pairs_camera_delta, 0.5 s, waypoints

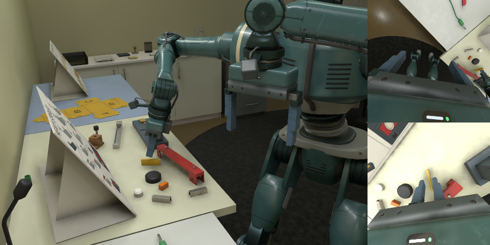R -105 90 1060, -22 90 37, 7 -37 93, 20. L 140 15 620, 4 93 37, -78 -20 60, 110. Base. Camera 524, -4 -93 -37

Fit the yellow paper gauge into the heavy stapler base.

R: position x=+0 y=+24 z=+11 rotation rx=+0.0 ry=-0.1 rz=+0.0 | base forward=+0 left=+0 turn_left=+0.0
